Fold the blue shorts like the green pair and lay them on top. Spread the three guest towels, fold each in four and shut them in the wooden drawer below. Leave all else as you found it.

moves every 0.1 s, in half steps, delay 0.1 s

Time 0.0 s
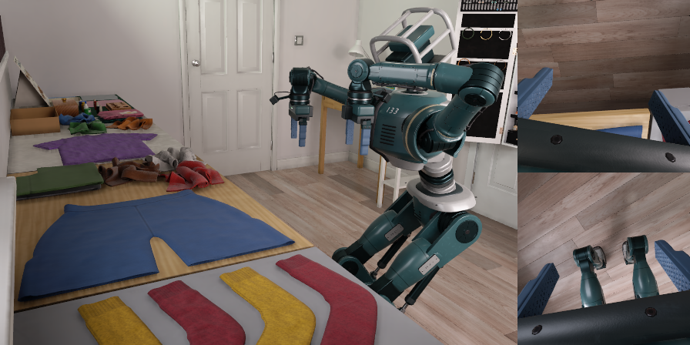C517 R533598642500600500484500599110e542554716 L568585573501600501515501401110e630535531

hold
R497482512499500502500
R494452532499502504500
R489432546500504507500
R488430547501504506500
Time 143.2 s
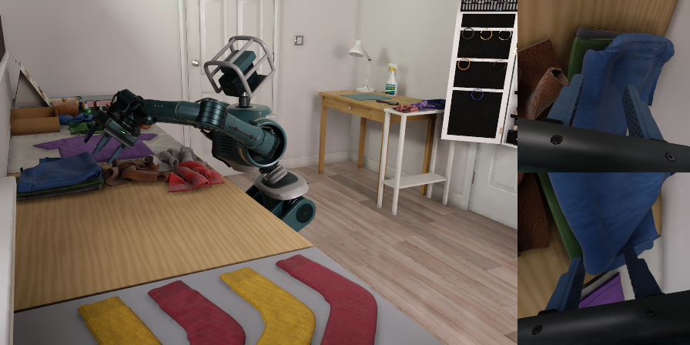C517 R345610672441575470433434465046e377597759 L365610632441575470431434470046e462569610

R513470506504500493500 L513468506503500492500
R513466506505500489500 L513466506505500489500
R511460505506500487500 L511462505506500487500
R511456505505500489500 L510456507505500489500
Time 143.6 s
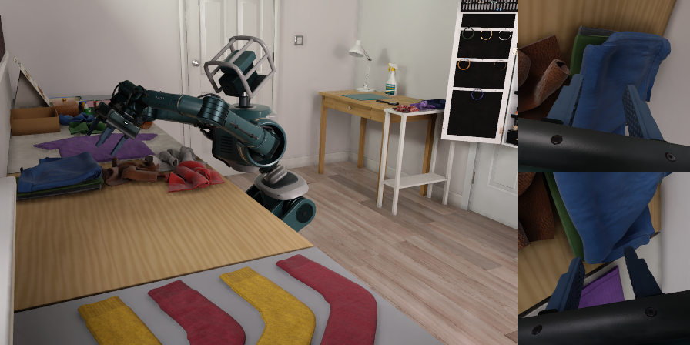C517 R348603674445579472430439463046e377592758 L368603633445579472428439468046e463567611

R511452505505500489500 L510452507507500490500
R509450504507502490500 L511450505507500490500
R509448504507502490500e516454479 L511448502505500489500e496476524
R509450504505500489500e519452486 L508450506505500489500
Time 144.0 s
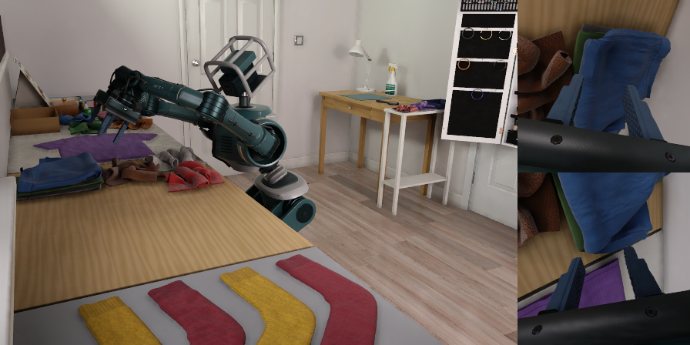C517 R350593675452584476425446461046e380585753 L371592635452584476423446465046e462563614

R505468503e512470493 L505468503
R500490500e504488498
hold
hold
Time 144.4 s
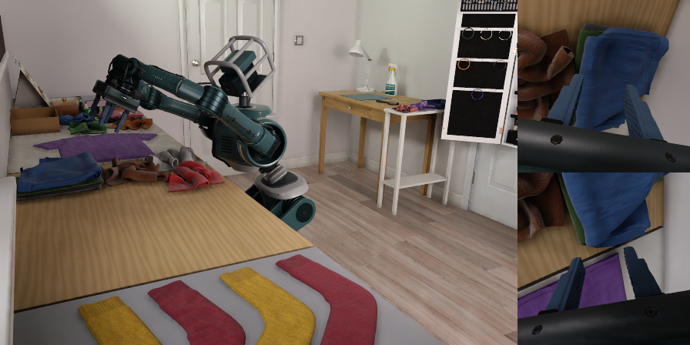C517 R352586675456587478423451460046e382578751 L372585635456587478420451464046e462560617

hold
hold
B498502498
B491509492
B483517484
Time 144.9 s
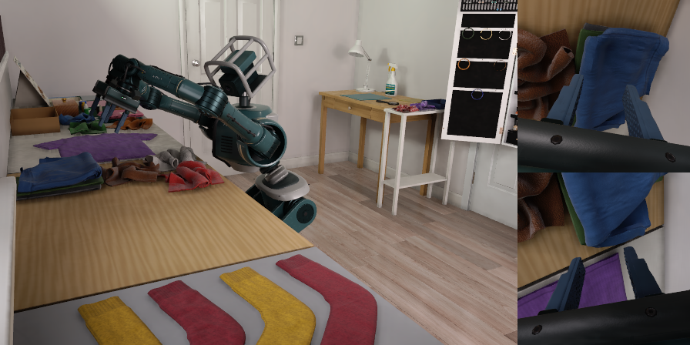C517 R352586676456587478422451460046e383578751 L372586636456587478420451465046e462560617

B476524478
B472528474
B471529473
B473527476
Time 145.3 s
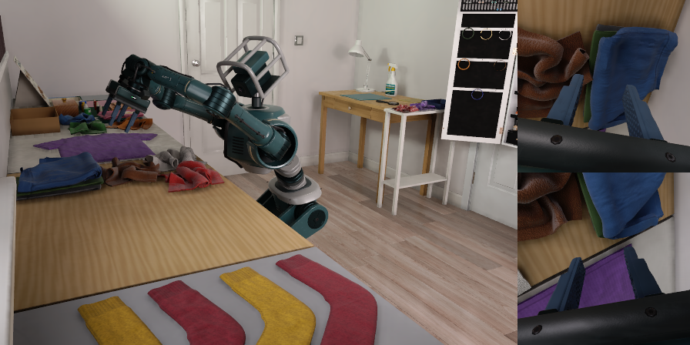C517 R364586680455587481420451466046e397578753 L381586639454587481418451470046e468560615

B479521481
B487513488
B496504495
B500502498
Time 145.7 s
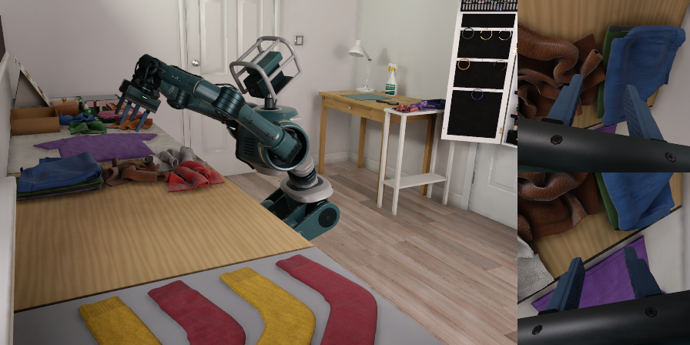C517 R373586683454587484418451470046e412578754 L388585641453587483417451475046e475560612

B500505497
B498510495
B496515493
B495518490
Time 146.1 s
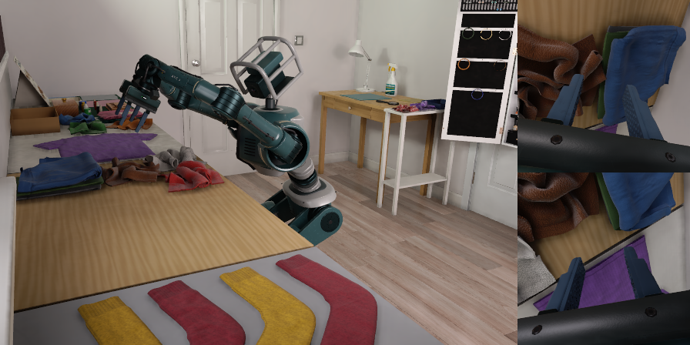C517 R374586682454587484418451471046e414578753 L388585640453587484417451476046e475560610

B494522488
B494525487
B493528486
B493530484
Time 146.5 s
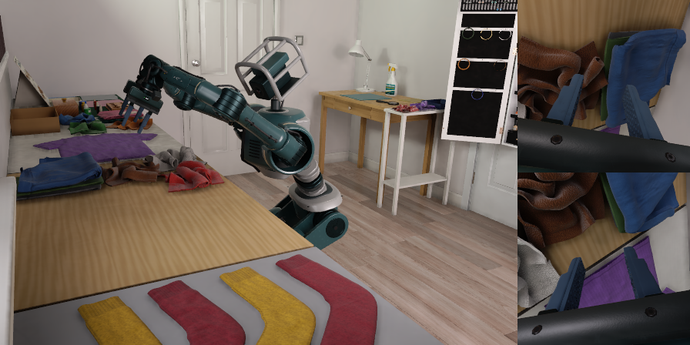C517 R378586679453587486417451474046e421578749 L391585636453587486416451479046e476560604

B493532482
B492534481
B491536481
B491537480
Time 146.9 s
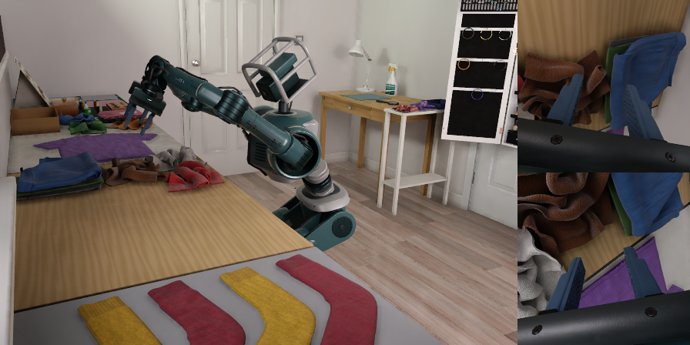C517 R384586674452587489416451478046e430578742 L395586630452587488415451483046e478560594

B491538480
B491538480
B491538480
B492538480
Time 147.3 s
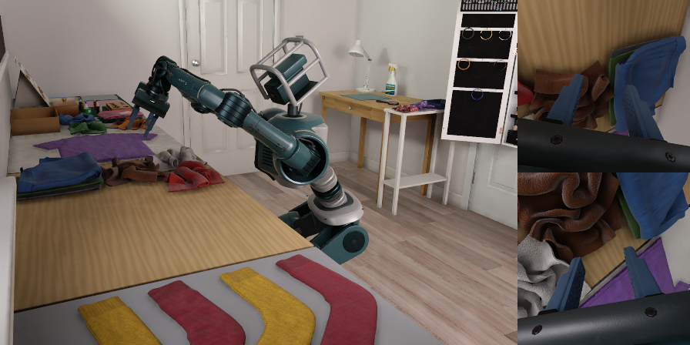C517 R392586667452587492414451484046e441578732 L400585623451587491414451489046e480560582

B492536481
B492535481
B492533482
B493531483
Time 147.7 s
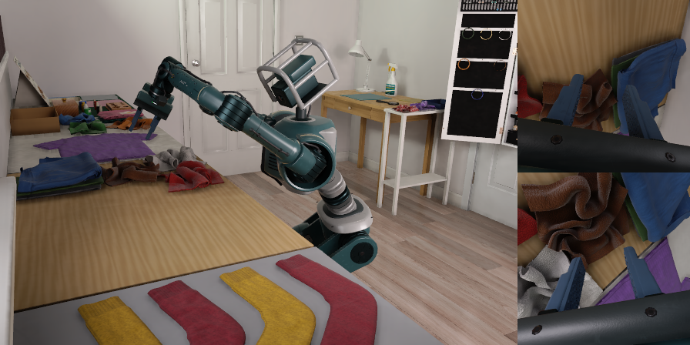C517 R398586661451587494414451489046e451578722 L403585616451587494413451494046e481560570

B493528485
B494525487
B495522488
B495519490
